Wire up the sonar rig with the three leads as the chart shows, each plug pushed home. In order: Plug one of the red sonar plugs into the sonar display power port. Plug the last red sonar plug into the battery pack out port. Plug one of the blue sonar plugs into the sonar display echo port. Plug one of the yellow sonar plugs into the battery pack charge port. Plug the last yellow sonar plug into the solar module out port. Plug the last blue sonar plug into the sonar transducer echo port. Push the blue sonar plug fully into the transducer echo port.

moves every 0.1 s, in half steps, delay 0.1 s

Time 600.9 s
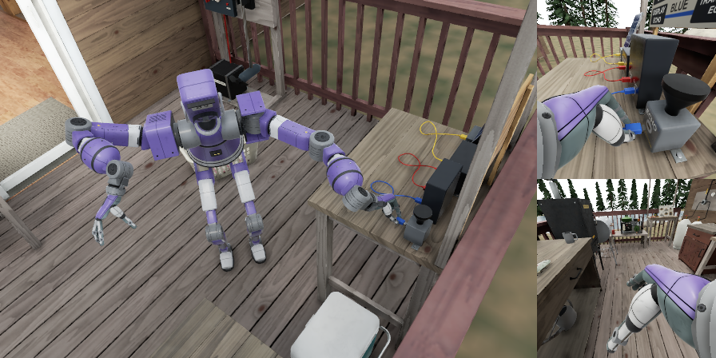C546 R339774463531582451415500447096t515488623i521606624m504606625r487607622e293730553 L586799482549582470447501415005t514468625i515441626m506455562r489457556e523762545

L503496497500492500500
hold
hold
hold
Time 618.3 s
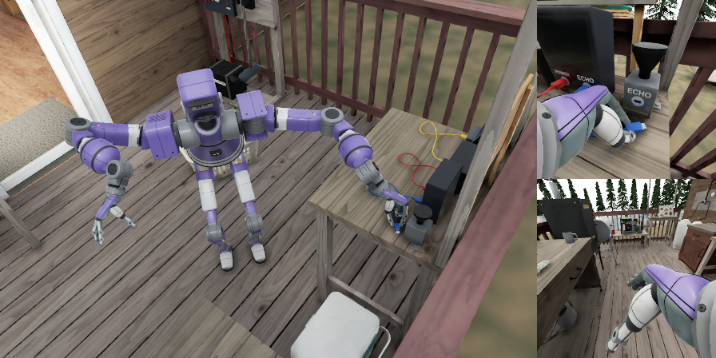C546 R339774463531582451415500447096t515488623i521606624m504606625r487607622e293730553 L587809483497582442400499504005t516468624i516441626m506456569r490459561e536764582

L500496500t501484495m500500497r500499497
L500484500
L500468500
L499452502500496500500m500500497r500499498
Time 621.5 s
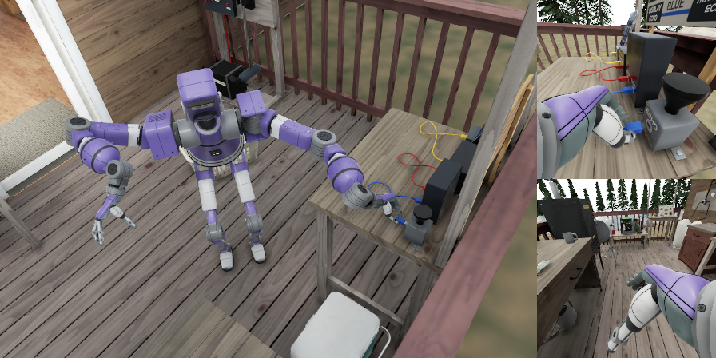C546 R339774463531582451415500447096t515488623i521606624m504606625r487607622e293730553 L587800482546582467442499418005t516468624i516441625m507455562r490457556e525764548

hold
L501498498501502498500
hold
L502498496
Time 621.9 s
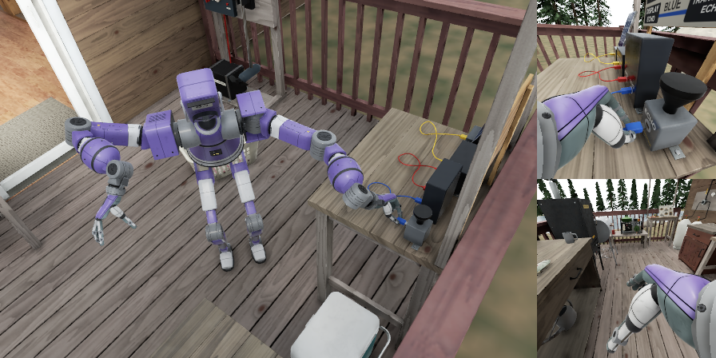C546 R339774463531582451415500447096t515488623i521606624m504606625r487607622e293730553 L587799482547582467442500419005t516468624i516441625m507455562r490457556e525764548

L504500495
L506500496
L506500496
L507500494
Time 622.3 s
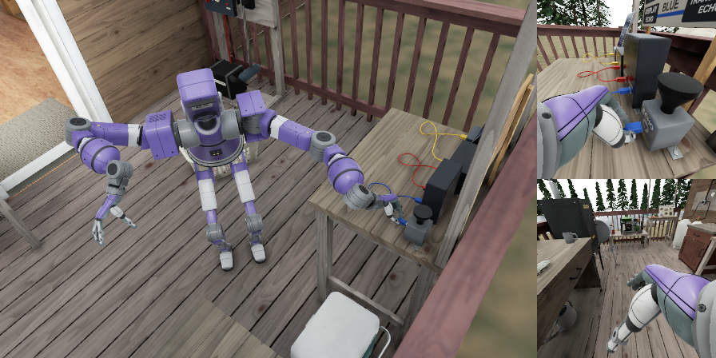C546 R339774463531582451415500447096t515488623i521606624m504606625r487607622e293730553 L588799481547582467442500419005t515468624i516441625m507455562r490457556e524764546

L507500494t503482494i503518493
Lt504478492i504521491
L504502495t505475490i504525489
Lt505473489i502529486
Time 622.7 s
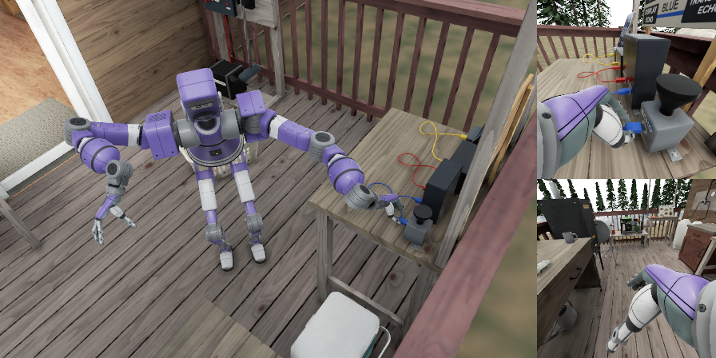C546 R339774463531582451416500447096t515488623i521606624m504606625r487607622e293730553 L588799481547582467442500419004t515466623i522441626m507455562r490457556e523764545

Lt506471487i501532483
Lt508468485i504535481
hold
Lt509467484i507534482
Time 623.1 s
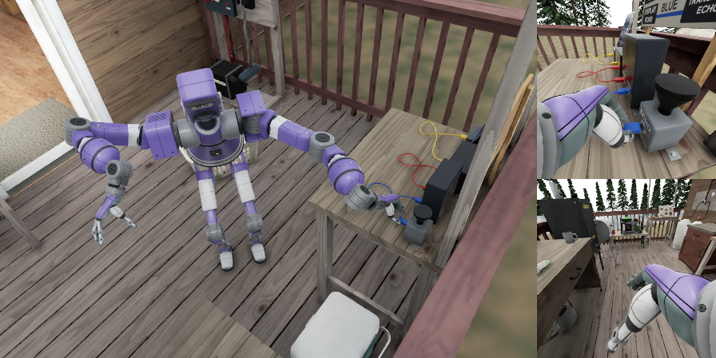C546 R339774463531582451415500447096t515488623i521606624m504606625r487607622e293730553 L588799481547582467442500419004t513467623i516441625m507455562r490457556e523764545

Lt509465483i507536480
L505502498500496500500t509463481i508538478
L507502499500490500500
L510502491498488499500t510463481
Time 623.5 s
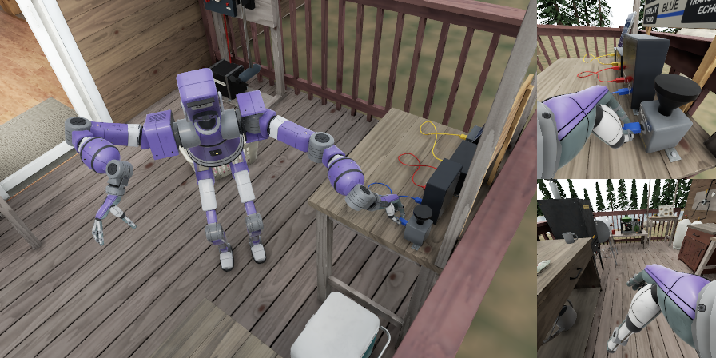C546 R339774463531582451415500447096t515488623i521606624m504606625r487607622e293730553 L589799481548582468444500417003t512466623i516441625m507455562r490457556e522764543

L514504482498488499500
L515504480501490498500
Lt510465482i508539477
hold
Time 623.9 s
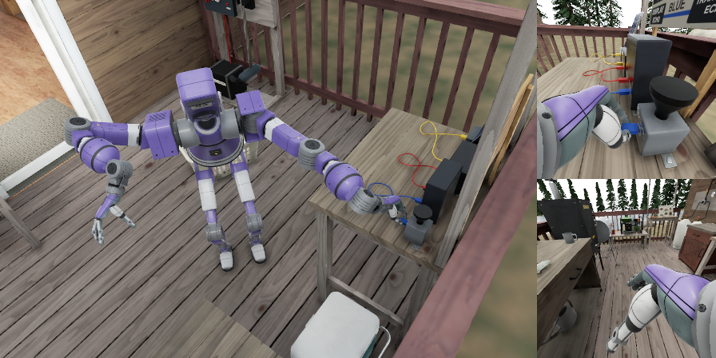C546 R339774463531582451415500447096t515488623i521606624m504606625r487607622e293730553 L590799479550582472451501413001t508463622i515438626m507455562r490457556e511761531

hold
hold
L502506494498500499500e478498480
hold
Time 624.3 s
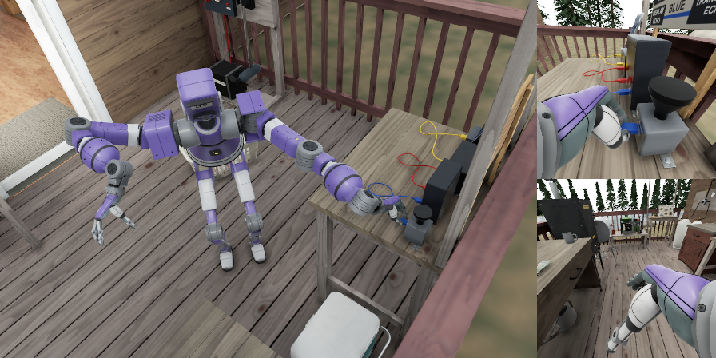C546 R339773463531582451415500447096t515488623i521606624m504606625r487607622e293730553 L590798479551582472452500412001t506462621i515438626m507455562r490457556e509761529

L502508496501500498500
hold
hold
Le492496494
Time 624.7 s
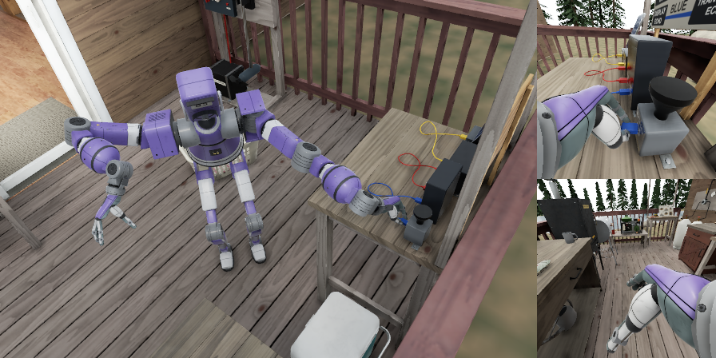C546 R339774463531582451415500447096t515488623i521606624m504606625r487607622e293729553 L590799479551581473452501412001t507463621i516438626m507455562r490457556e507760528

L503504497500500500500
hold
hold
hold
L505506498e512510512
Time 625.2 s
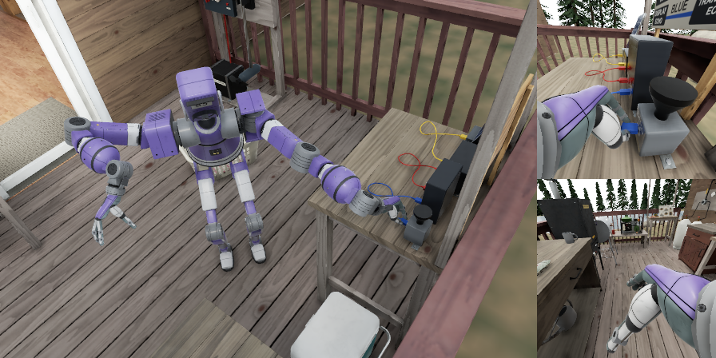C546 R339774463531582451415500447096t515488623i521606624m504606625r487607622e293729553 L590799479551581473453501412001t507463621i516439626m507455562r490457556e506760527

L504506500499502497500e528520521
Le512512512
L507504499498500499500
L505506498
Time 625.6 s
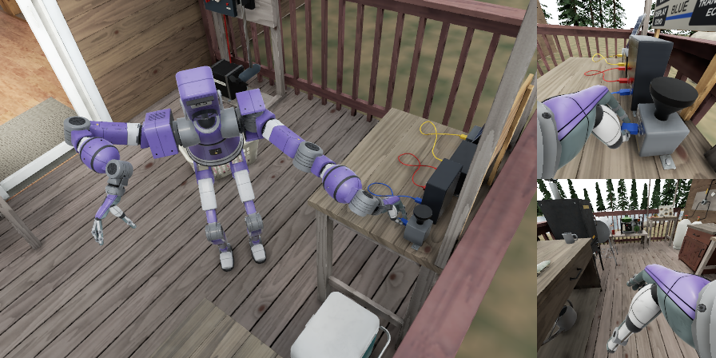C546 R339773463531582451415500447096t515488623i521606624m504606625r487607622e293729553 L590799479552581472453500412001t507463621i516439626m507455562r490457556e508761529

Le496500489
hold
hold
hold
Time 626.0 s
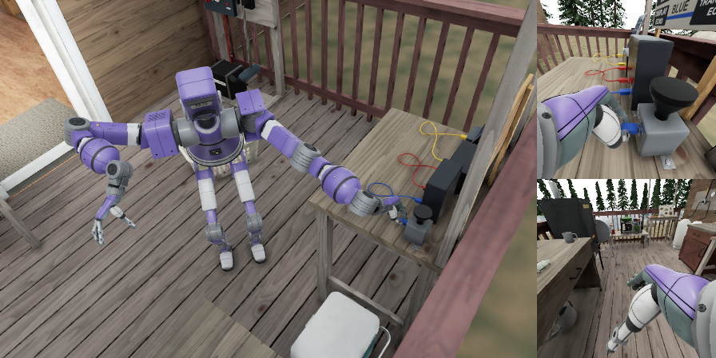C546 R339774463531582451416500447096t515488623i521606624m504606625r487607622e293729553 L590799479552581473453501412001t507463621i516439626m507455562r490457556e507760528

L503504499500500500500
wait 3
L503504499501500498500
L502502501
hold
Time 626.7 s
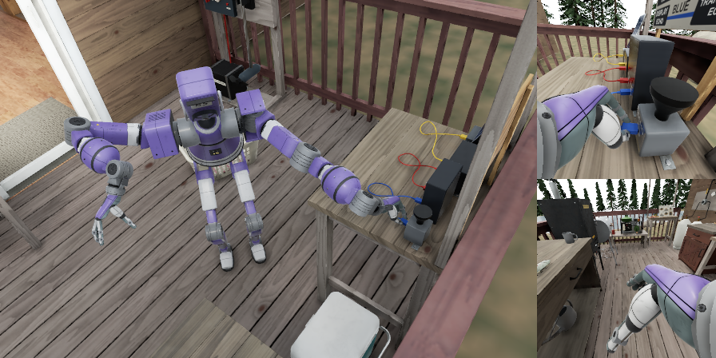C546 R339774463531582451415500447096t515488623i521606624m504606625r487607622e293729553 L590799479552581473454501411001t507463621i516439626m507455562r490457556e507761528

L502502501500500500500
hold
hold
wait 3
Le491494492
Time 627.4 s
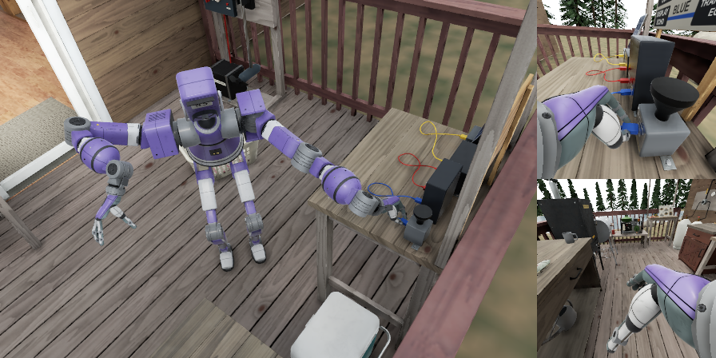C546 R339774463531582451415500447096t515488623i521606624m504606625r487607622e293729553 L590799479552581473454501411001t507463622i516439626m507455562r490457556e508762529

hold
hold
hold
L499502502501498498500
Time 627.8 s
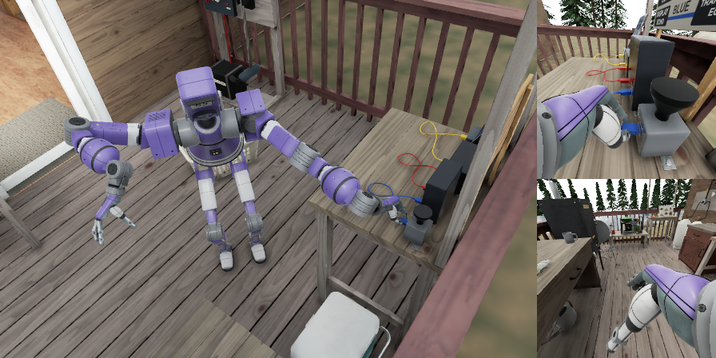C546 R339774463531582451415500447096t515488623i521606624m504606625r487607622e293729553 L590799479552581474454501411001t508463622i516439626m507455562r490457556e507761528

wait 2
Lt511470486i507537480
Lt511467483i507540477
Lt511469485i507538479
Lt509476490i505531485m500499499r500499498
L499502502500498500500t508484495i503523491e491486492
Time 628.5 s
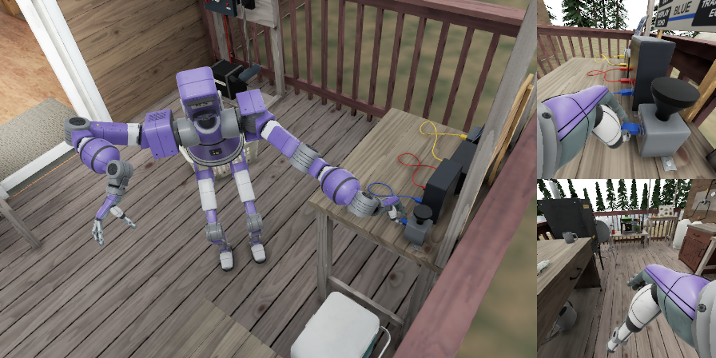C546 R339774463531582451415500447096t515488623i521606624m504606625r487607622e293729553 L590799479553581474455501411001t508463622i516439626m507455562r490457556e507761528

Lt508486496i503520493r500500499e488482488
Lm500501501
Lt507483495i503519493r500500501
Lt507479492i502523490r500500501
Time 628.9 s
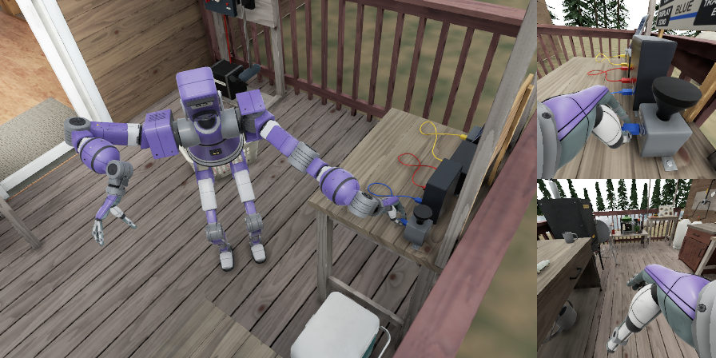C546 R339774463531582451415500447096t515488623i521606624m504606625r487607622e293729553 L590799479553581475455501410003t509466623i518440626m507455562r490456554e505759527

Lt507475490i503527488
Lt506479492i503522491
Lt502493498i501508498
Lt501501500i501499500
Lt501502500i500499500
Lt501502500i500498499
Lt501502500i500498499
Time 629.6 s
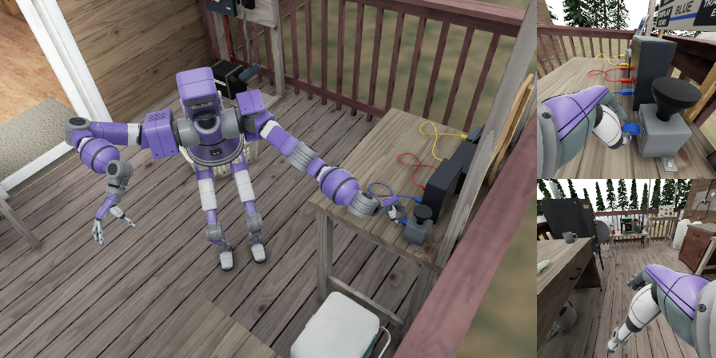C546 R339774463531582451415500447096t515488623i521606624m504606625r487607622e293729553 L590799479553581475455501410006t508468623i517438626m507455562r490456555e505759527

Lt501506501i499493500m500500502r500501501
Lt504511501i499491500m500501506r500502505
Lt505508501i499493500m500502507
Lm500501507r500501505
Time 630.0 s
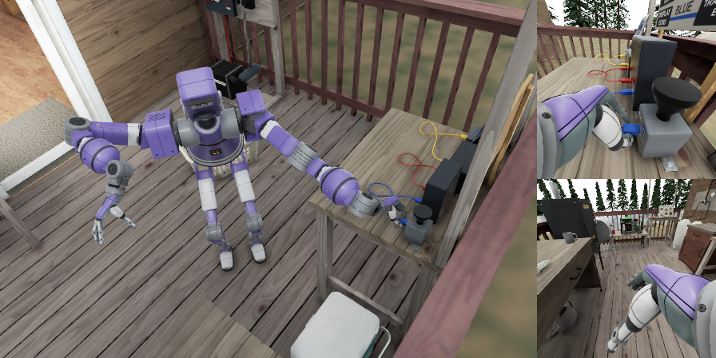C546 R339774463531582451415500447096t515488623i521606624m504606625r487607622e293729553 L590799479553581475456501410017t511476624i516430626m507456566r490458558e505759527

Li499499500m500500506r500501505
Lt501500501r500501505
Lr500501504
Lt501500500
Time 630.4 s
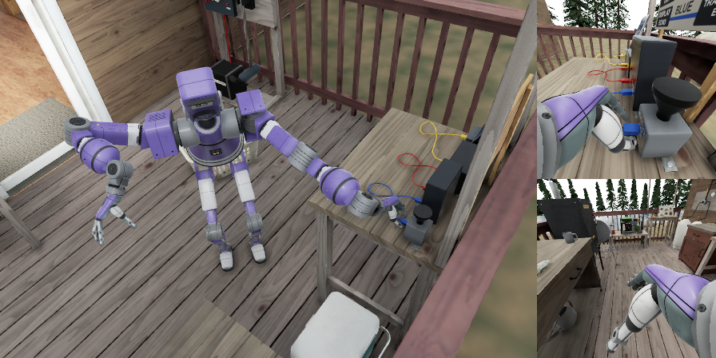C546 R339774463531582451415500447096t515488623i521606624m504606625r487607622e293729553 L590799479553581475456501410020t514478624i515428626m507457573r490459565e505759527

Lm500500501
L500498500
L497492501e526536526
L491484507
L488482512
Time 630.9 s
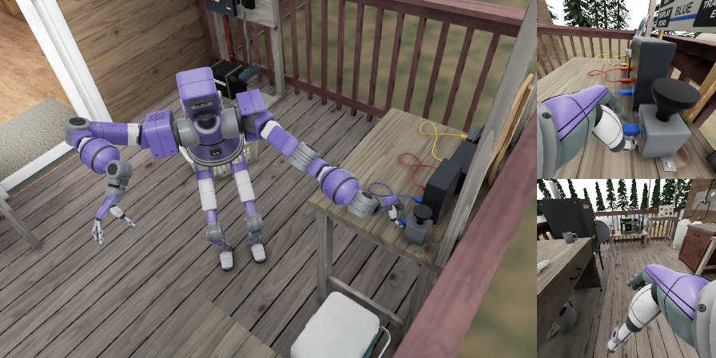C546 R339774463531582451416500447096t515488623i521606624m504606625r487607622e293729553 L589798480554581475456501410020t515478624i515428626m507457574r490460566e510765531

L481468518497500501500
L469452526t500501500i500499500
L466452529t500507500i500493500
L472462525t500512500i500488500
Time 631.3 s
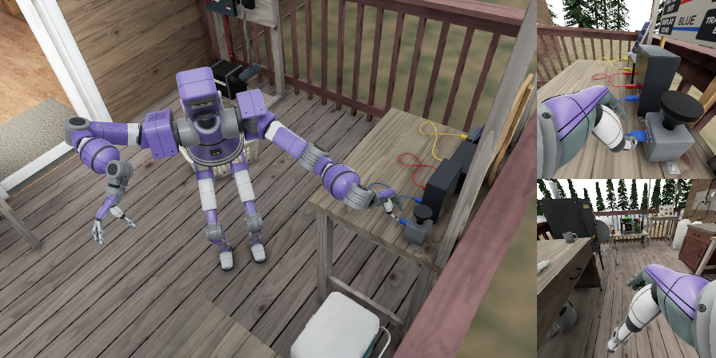C546 R339774463531582451416500447096t515488623i521606624m504606625r487607622e293729553 L584789484553580473455500411021t515478624i515428626m507457574r490460566e517772540

L474466515e498520506
L475468513e470540483
L472468519500500500500e450554465
L462456534e429556452
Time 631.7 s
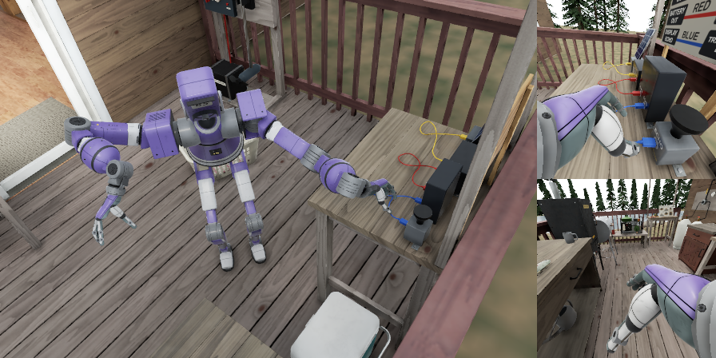C546 R339774463531582451415500447096t515488623i521606624m504606625r487607622e293729553 L578782488553580473455500411038t515489624i515416626m507457574r490460566e513779538

L451448544502498501500e423542447
L448450545e431524453
L456456537e448508464
L468468528e463500475
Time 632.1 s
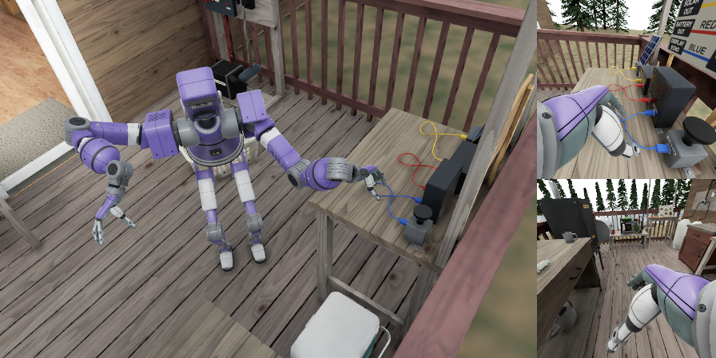C546 R339774463531582451415500447096t515488623i521606624m504606625r487607622e293729553 L569771496552580472455499411039t515490624i515416626m507457574r490460566e499786529

L477478518e473498482
L488488508e485498489
L497496501
hold
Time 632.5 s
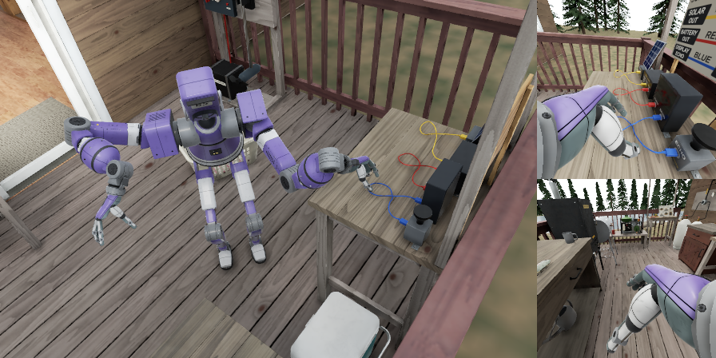C546 R339774463531582451415500447096t515488623i521606624m504606625r487607622e293729553 L565767500553581473455500411039t515490624i515416626m507457574r490460566e495785526

hold
hold
B505496502
B514489505
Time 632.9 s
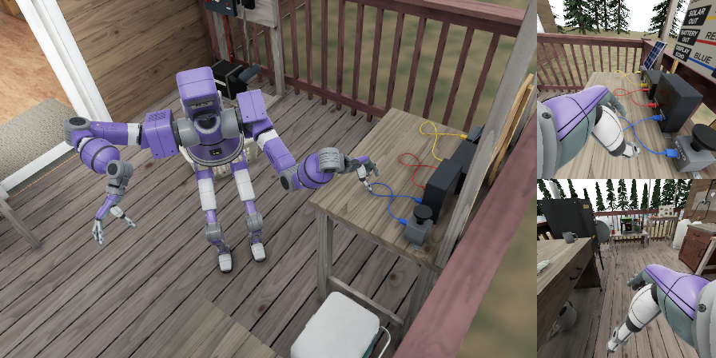C546 R339773463531582451416500446096t515488623i521606624m504606625r487607622e293729552 L565767500553581473455500410039t515490624i515416626m507457574r490460566e495785526

B523481509
B531475512
L497500497 B537471514
B539469515
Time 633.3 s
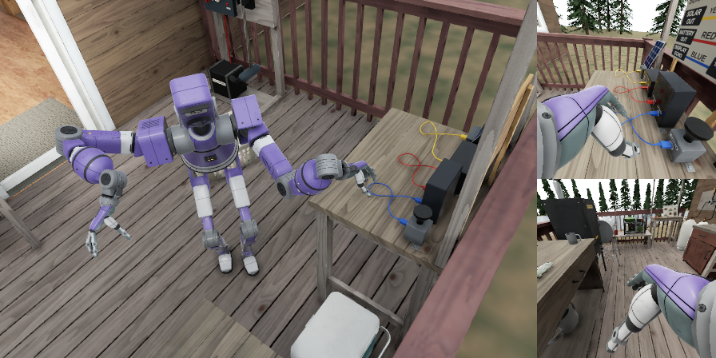C546 R337774446532582452417500444096t515488623i521606624m504606625r487607622e287729534 L561767491554581475458500409039t515490624i515416626m507457574r490460566e490785515

B539469516
B536471514
B531475512
B522482509
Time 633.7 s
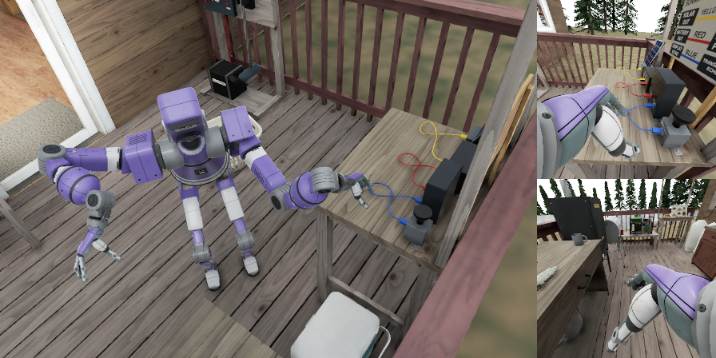C546 R334774424534582454420500440096t515488623i521606624m504606625r487607622e281729511 L556767478555581478462500407039t515490624i515416626m507457574r490460566e485785500

B514489506
hold
hold
hold
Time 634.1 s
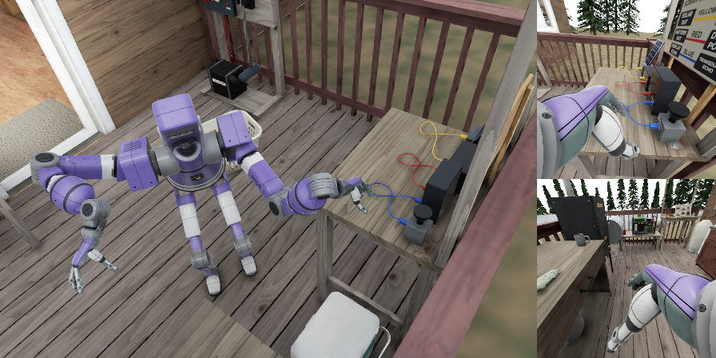C546 R334774420535582454421500439096t515488623i521606624m504606625r487607622e280729506 L556767476555581478463500407039t515490624i515416626m507457574r490460566e484785497

hold
hold
hold
hold
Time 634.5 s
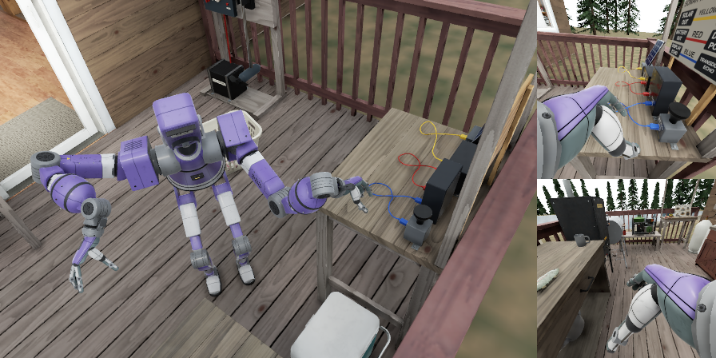C546 R335774420535582454421500439096t515488623i521606624m504606625r487607622e280729506 L556767477555581478463500407039t515490624i515416626m507457574r490460566e484785497

hold
L503494497499502497500
L509480493497504492500e512494507
L516464487496508485500e526490516
L521450481492512479500e534488521
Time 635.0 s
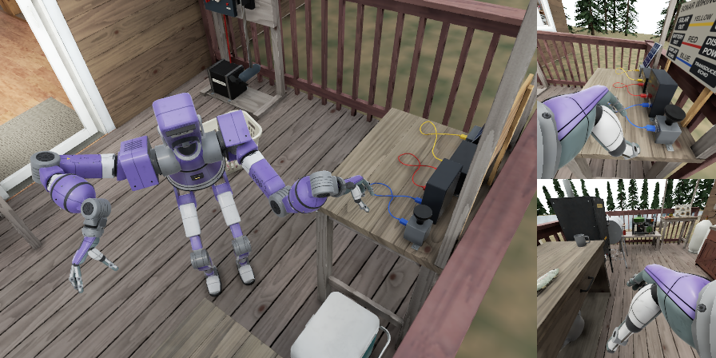C546 R334774420535582454421500439096t515488623i521606624m504606625r487607622e280729506 L558762475559577475460501408039t515490624i515416626m507457574r490460566e487784498

L523442473491516475500e541484526
L523434466492520473500e550478537
L522438464494522473500e555474545
L521444461497526472500e560472554
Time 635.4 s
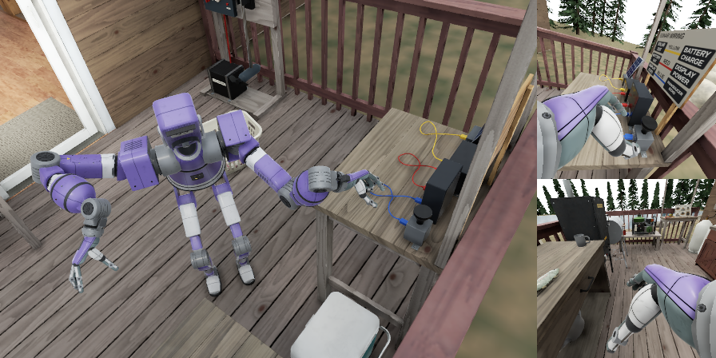C546 R334774420535582454421500439096t515488623i521606624m504606625r487607622e280729506 L563748467569562463449505414039t515490624i515416626m507457574r490460566e497779506

L518464462499528478500e558472562
L521488467502528486500e557470570
L523514477506524492500e555468576
L528542490511520500500e550470582
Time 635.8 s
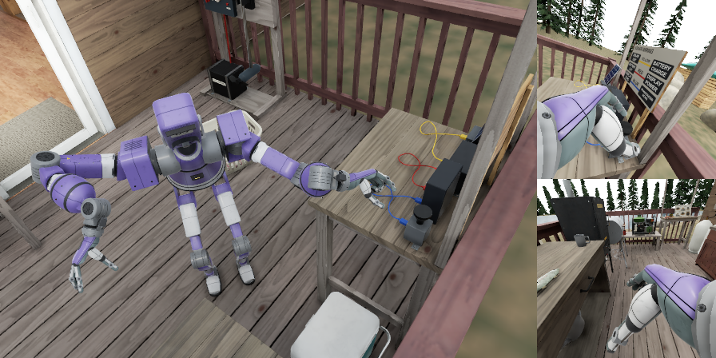C546 R334774420535582454421500439096t515488623i521606624m504606625r487607622e280729506 L568745460568555451435514425039t515490624i515416626m507457574r490460566e509772520

L531566509512516512500e543468586
L536586528512510518500e538468588
L538598549511502524500e529472589
L535602565510496528500e522474581
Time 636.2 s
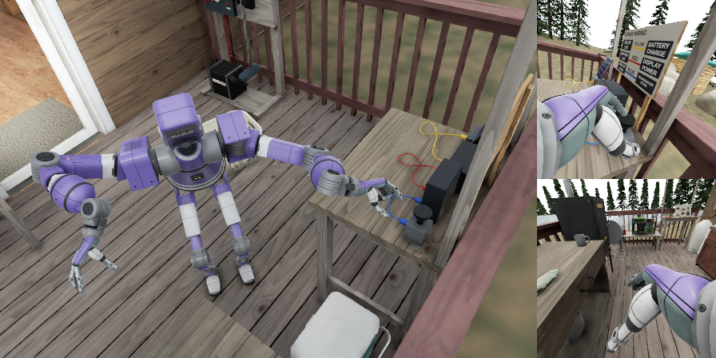C546 R334774420535582454421500439096t515488623i521606624m504606625r487607622e280729506 L575763465558566453429513431039t515490624i515416626m507457574r490460566e517766537

L530598576510492528500e516478574
L525590578508488527500e510480568
L516572568505488524500e506482553
L510556557503490519500e503490538
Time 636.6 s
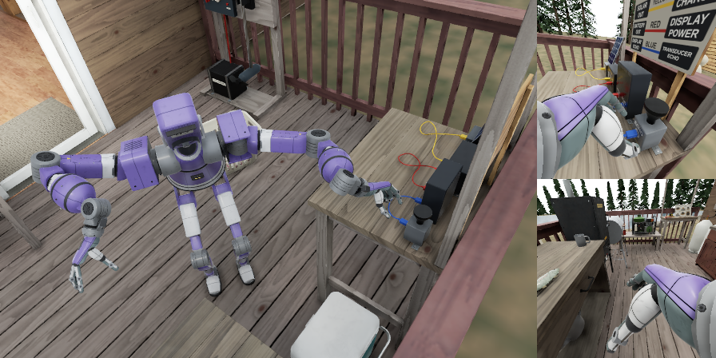C546 R335774420535582454421500439096t515488623i521606624m504606625r487607622e280729506 L580783481548579461433503426039t515490624i515416626m507457574r490460566e520762552

L507536540503492514500e500498524
L504518521e501500509
Le500496504
hold
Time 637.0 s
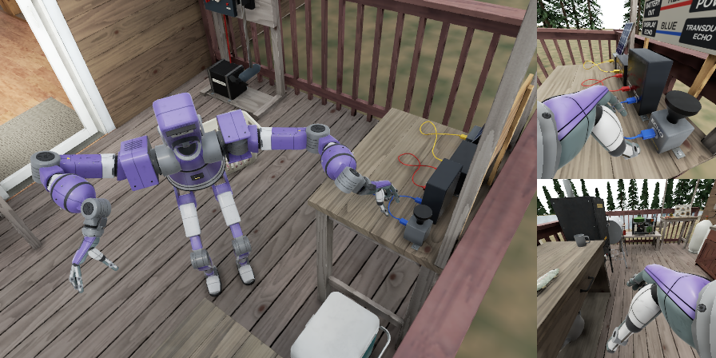C546 R335774420535582454421500439096t515488623i521606624m504606625r487607622e280729506 L581788487544582463436500423039t515490624i515416626m507457574r490460566e520761555

hold
hold
Re503508503 L509510493t500494500i500504500e501516487
L520520485t500488500i500510500
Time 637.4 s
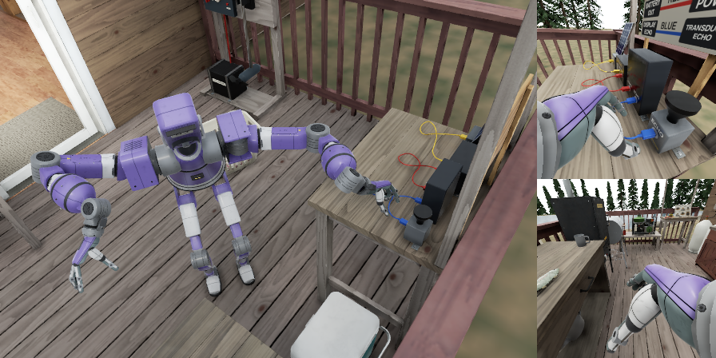C546 R334774420535582454421500439096t515488623i521606624m504606625r487607622e281730506 L581789486544582463436500423037t515489624i515417626m507457574r490460566e520762555

L529530478i500512500
L533534475500498500500t501496500i501504500
L526538481t502485497i502515497m500500498r500500498
L519534486t500499500i500502500m499500500r500500501
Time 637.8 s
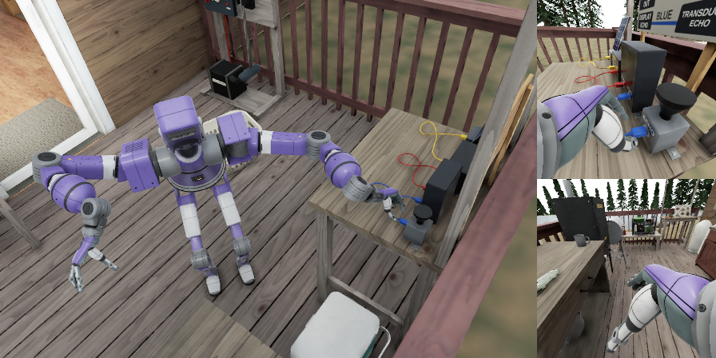C546 R334774420535582454420500439096t515488623i521606624m504606625r487607622e281730506 L587796481544582464436500423019t516477624i516429625m507456574r490460566e520766547

L512526492t500493499i500510498m500500499r500500499
L504516495t499505501i499495501m500500501r500500501
L501508498
hold
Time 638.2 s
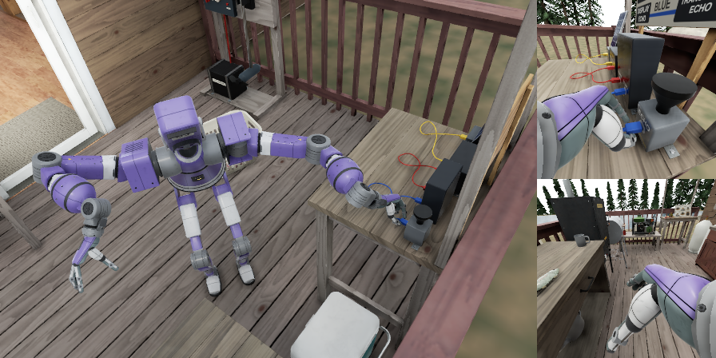C546 R334774420535582454421500439096t515488623i521606624m504606625r487607622e281730506 L589799480544582464437500423017t515476624i516431625m507457574r490460566e519767546

hold
Lt500498500i500502500
Lt500496500i500504500
Li500504500
Lt500497500i500504500
Lt500497500i500505500
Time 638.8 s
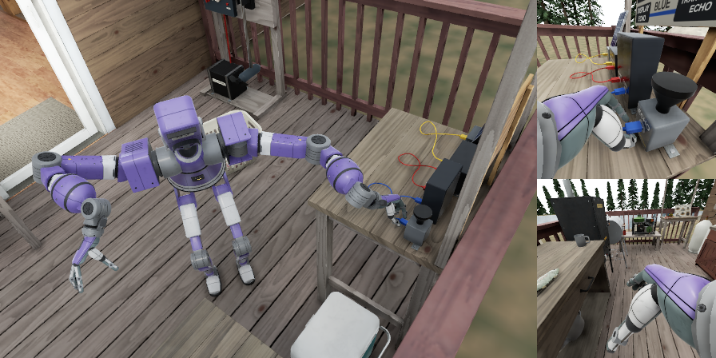C546 R334774420535582454421500439096t515488623i521606624m504606625r487607622e281730506 L589800480544582464437500423014t515473624i516433625m506457574r490460566e519767546

hold
Lt500497500i500505500
Lt500497500i500505500
Li500505500
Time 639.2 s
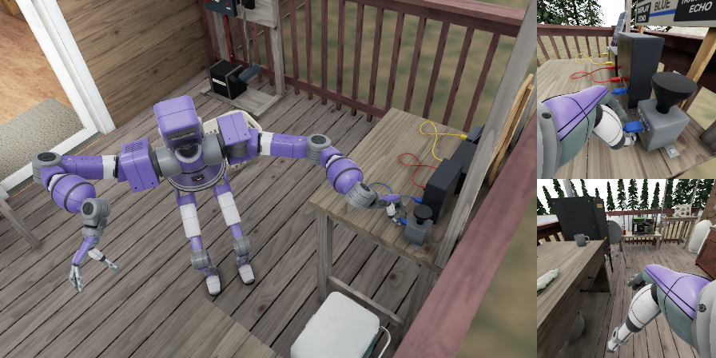C546 R334774420535582454421500439096t515488623i521606624m504606625r487607622e281730506 L589800480544582464437500423008t515470624i516438626m506457574r490460566e519767546

Lt500497501i500500499
Lt500495499i501508498
Lt502481494i504521492m500500497r500500498
Lt503470486i506532484r500500497
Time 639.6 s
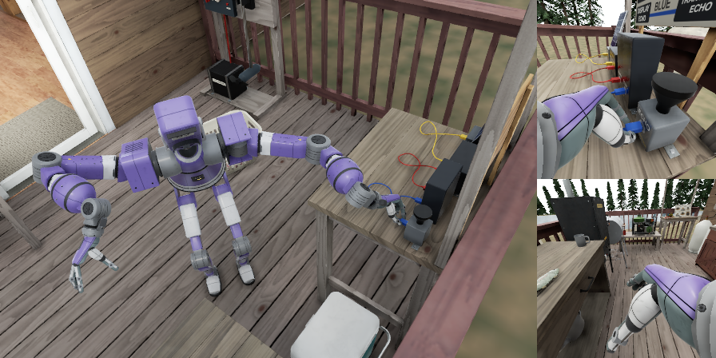C546 R334774420535582454421500439096t515488623i521606624m504606625r487607622e281730506 L589799480544582464437500423005t515469624i515439626m506456574r490460566e519767546

Lt504467484i507534482m500500497
Lt504466484i506535481m500500497r500500497
Lt504467484m500500497r500500497
L500500500m500500497
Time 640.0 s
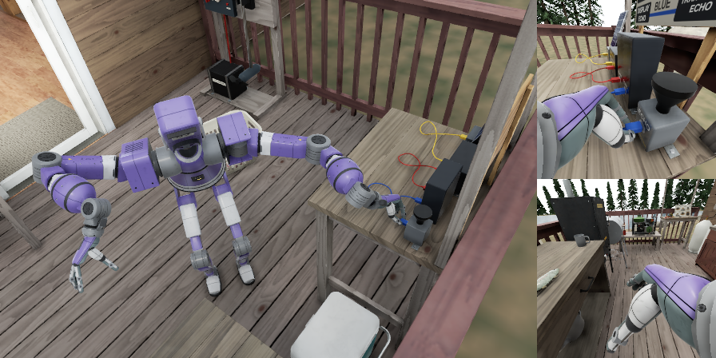C546 R334774420535582454421500439096t515488623i521606624m504606625r487607622e281730506 L589800480544582464437500423003t515467624i516441625m507456570r490460562e519767546

Lm500500497r500500497
hold
L500500500500498500500t505465482i508537479m500500497r500499497
L499500497500494500500t505463481i508538477m500500497
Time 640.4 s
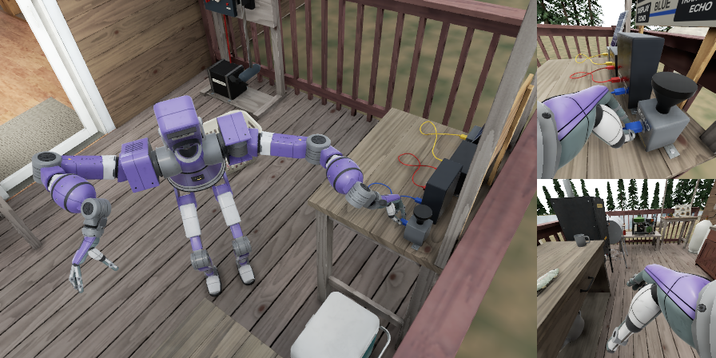C546 R334774420535582454421500439096t515488623i521606624m504606625r487607622e281730506 L589800480544582464437500422003t515467624i516441625m507456566r490459558e519767545

L498500495502488501500i508539477r500499498
L504500485503480499500m500499498r500499499
L509502478501474498500
L507502479
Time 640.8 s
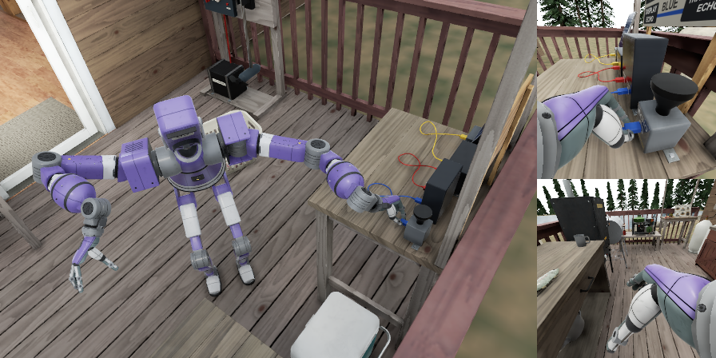C546 R334774420535582454421500439096t515488623i521606624m504606625r487607622e281730506 L589799479549583472448501414003t512465623i516440626m507455563r490458556e517768536

L506504485498494499500i509540476r500499499
L507504488498500499500
Lt510466483i509541476
L507504490t508474489i507533484
L504502495500502500500t503491497i502512496
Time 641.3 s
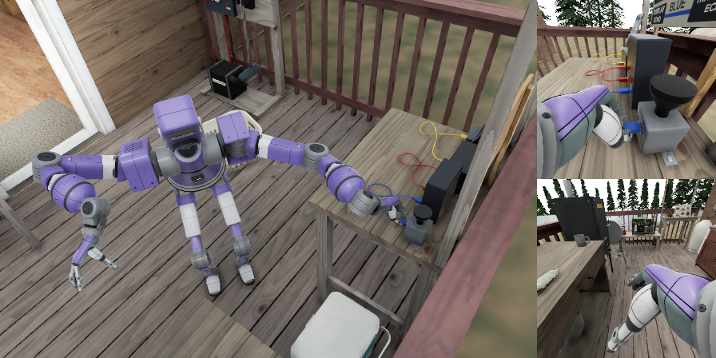C546 R334774420535582454421500439096t515488623i521606624m504606625r487607622e281730506 L589799479550583473452501413002t511464623i515439626m507455563r490457556e517768534

L500500500500500500500t500501500i500499500
Lt500501500i500499500
Lt500502500i500499500
L500500500t500502500i500499500
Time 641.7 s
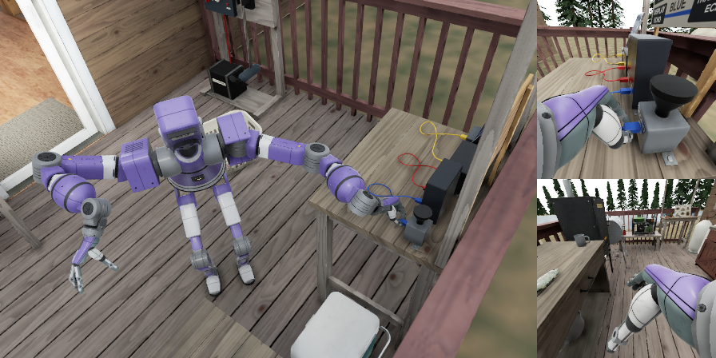C546 R334774420535582454420500439096t515488623i521606624m504606625r487607622e281730506 L589799479550583473452501412006t511467623i515436626m507455563r490457556e517768534

Lt501506500i500496499m500500502r500501502
Lt502509501i500491499m500500504r500501505
Lt503508501i500493499m500501504r500502507
Lm500501508r500502506
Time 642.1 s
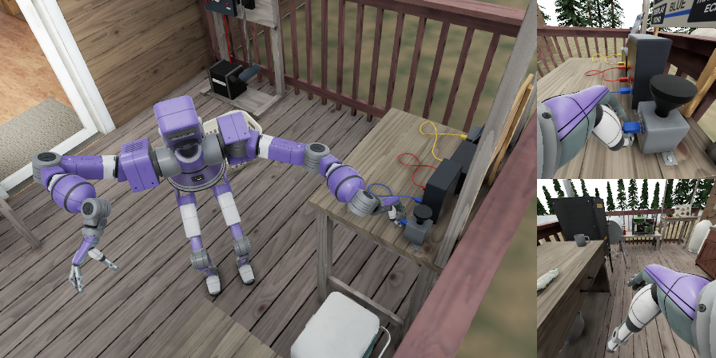C546 R334774420535582454421500439096t515488623i521606624m504606625r487607622e281730506 L589799479550582473451501413016t512474623i515430625m507455566r490458559e517768535

Lt502503501r500501505
Li500501501m499500505
L502500501m499500502r500500502
Li500501500m500500502
